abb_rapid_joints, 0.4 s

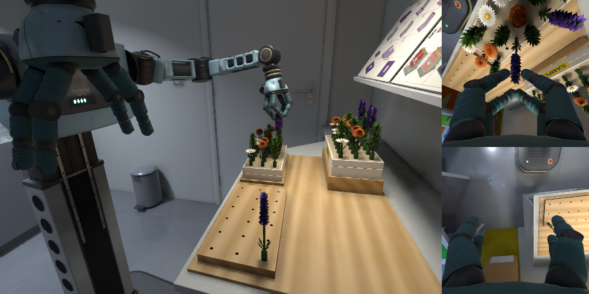R joints 138 55 -124 107 -64 89 135, 439 -250 346, 0 0 -100, 0 100 0, 112, tips 19 -66 131, 19 66 131, -19 66 131, -19 -66 131. L joints 71 74 -63 84 93 -83 -121, 524 436 242, 23 -19 -95, 64 77 0, 16, tips 19 16 131, 19 -16 131, -19 -6 128, -19 6 128. Torso joints 730. Base. Camera 685 -422 413, -41 85 -32, 91 42 -6
T_ROB_R: MoveAbsJ [137.6,54.8,-124.0,107.5,-63.7,89.4,134.6], vmax, fine, tool0;
T_ROB_R: g_MoveTo 111.7;
T_ROB_R: Set_thumb [18.6,-65.9,131.1];
T_ROB_R: Set_index [18.6,65.7,131.2];
T_ROB_R: Set_middle [-18.6,65.7,131.2];
T_ROB_R: Set_ring [-18.6,-65.7,131.2];
T_ROB_L: MoveAbsJ [70.6,74.2,-63.1,84.3,92.8,-82.5,-121.1], vmax, fine, tool0;
T_ROB_L: g_MoveTo 16.4;
T_ROB_L: Set_thumb [18.7,16.2,130.5];
T_ROB_L: Set_index [18.6,-16.3,131.0];
T_ROB_L: Set_middle [-18.6,-5.7,127.7];
T_ROB_L: Set_ring [-18.6,5.9,127.6];
Set_torso [729.8];
Set_base [0.0,0.0,0.0];

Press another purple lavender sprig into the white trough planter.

T_ROB_R: Set_thumb [18.6,-65.8,131.2];
T_ROB_L: MoveAbsJ [69.1,74.3,-63.6,84.3,92.7,-80.6,-121.4], vmax, fine, tool0;
T_ROB_L: g_MoveTo 1.0;
T_ROB_L: Set_thumb [18.7,3.7,126.4];
T_ROB_L: Set_index [18.6,3.0,122.4];
T_ROB_L: Set_middle [-18.6,2.6,123.2];
T_ROB_L: Set_ring [-18.6,-2.9,123.5];
Set_base [0.0,-0.1,0.0];
